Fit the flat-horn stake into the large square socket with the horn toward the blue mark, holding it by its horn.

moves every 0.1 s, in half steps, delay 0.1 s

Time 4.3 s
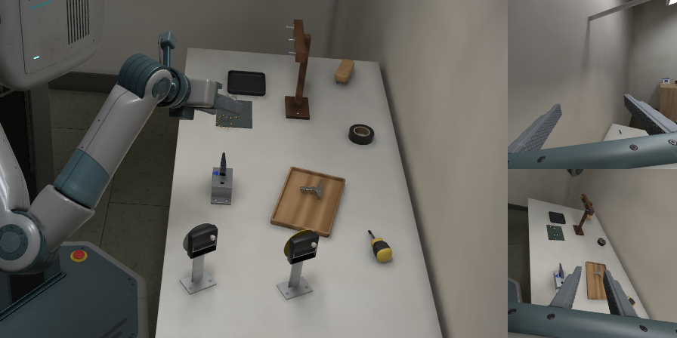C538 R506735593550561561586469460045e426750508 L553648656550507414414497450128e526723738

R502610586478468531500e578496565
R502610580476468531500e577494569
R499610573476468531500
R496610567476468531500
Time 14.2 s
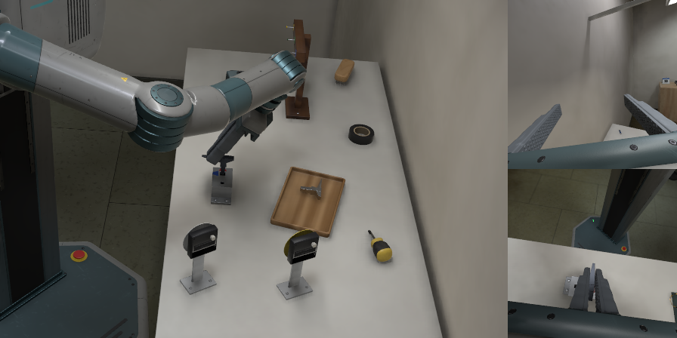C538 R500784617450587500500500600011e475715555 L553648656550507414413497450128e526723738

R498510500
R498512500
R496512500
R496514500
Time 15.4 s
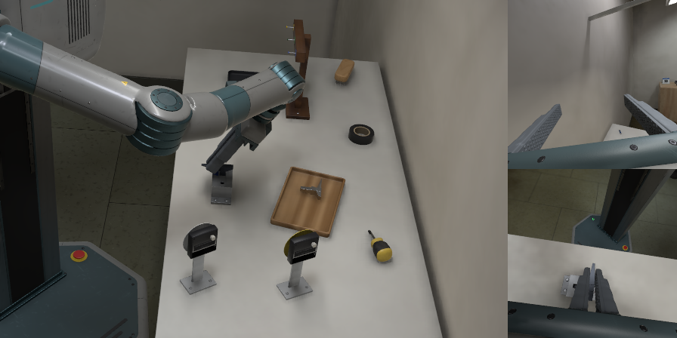C538 R500790617450587500500500600011e474718557 L553648656550507414413497450128e526723738

R496502498502500500533
R498500498502500500534
R498494498
R500486500500500500503
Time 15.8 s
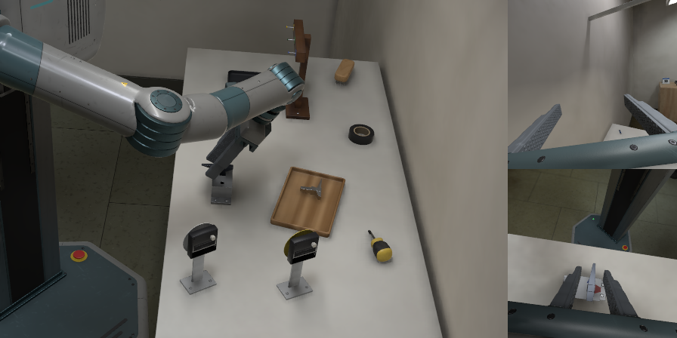C538 R500791617450587500500499600045e474719556 L553648656550507414413497450128e526723738

R500472500
R504458500500502500506
R508438497500504500500
R509422493500510500505e508450487
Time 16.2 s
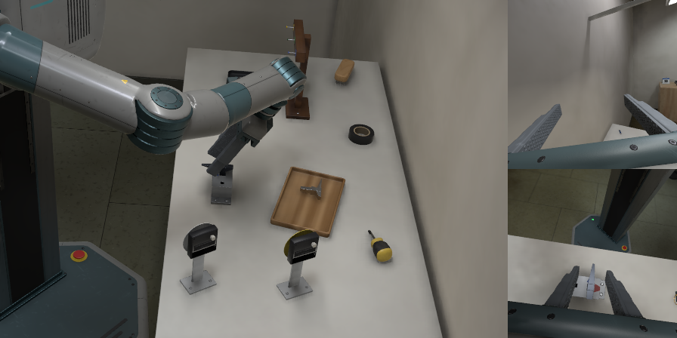C538 R501787617450587500500499600054e475717556 L553648656550507414413497450128e526723738

R512414486500520500500e507444477
R514412480500530500506e502446464
R514416468500538500500
R515420456500542502504
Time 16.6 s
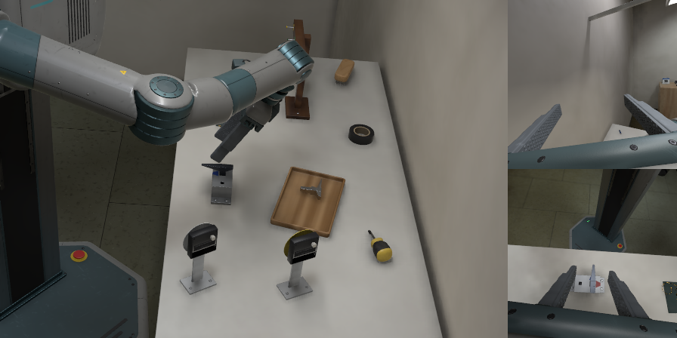C538 R503774615451587506511500599065e475709552 L553648656550507414413497450128e526723738

R515432444500540502500
R515442440500534502500
R512458446500526500500
R507470457500520500500
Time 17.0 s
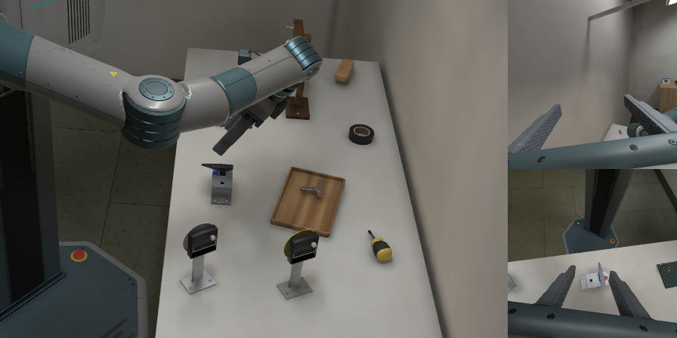C538 R506764606453587516531500595069e473704542 L553648656550507414413497450128e526723738

R503482473
hold
hold
hold
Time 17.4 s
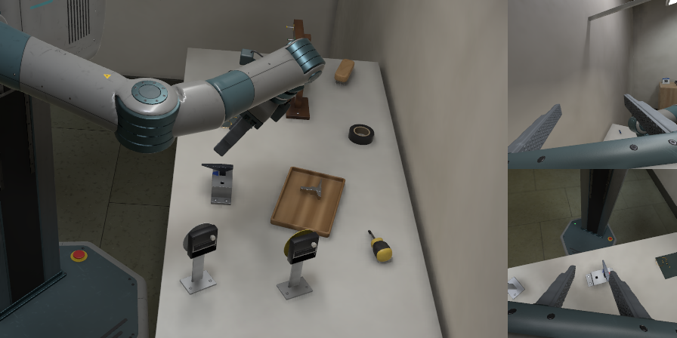C538 R507761602454587519537500593069e471702537 L553648656550507414413497450128e526723738

hold
hold
hold
hold
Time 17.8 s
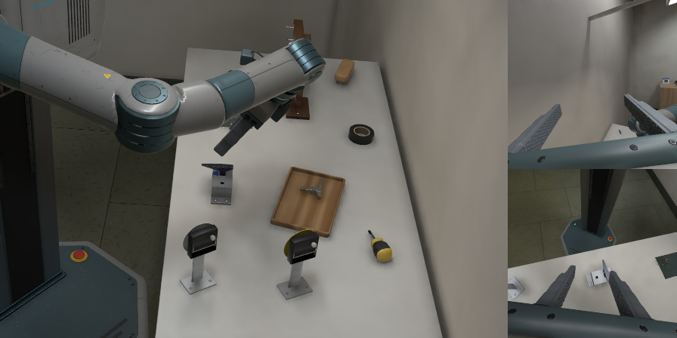C538 R507761602454587519537500593069e471702537 L553648656550507414413497450128e526723738

hold
hold
hold
hold
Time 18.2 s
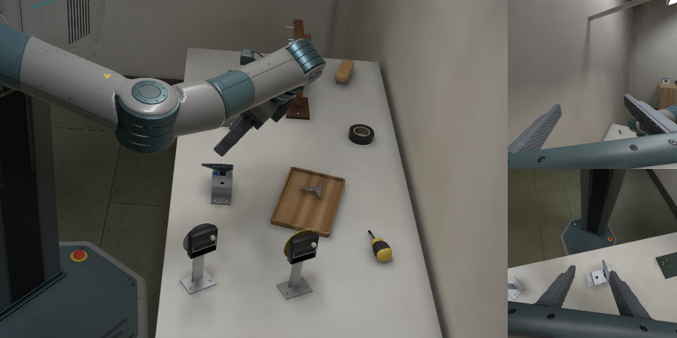C538 R507761602454587519537500593069e471702537 L553648656550507414413497450128e526723738

done
